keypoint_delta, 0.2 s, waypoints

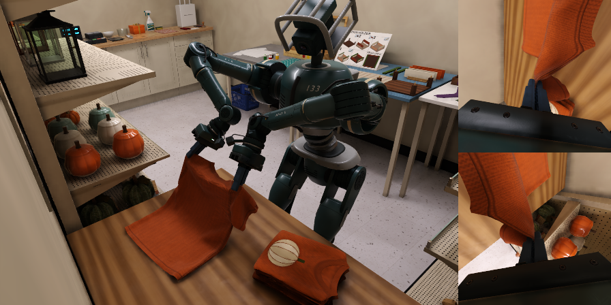R -171 563 1005, -72 69 -6, -59 -66 -46, 2. L -9 563 789, -40 73 -55, 60 67 44, 3. Base. Camera 1551, -3 49 87, 100 6 0

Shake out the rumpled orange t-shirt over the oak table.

R516519512501500505506507508 L514518514505502499509509503 B500500500
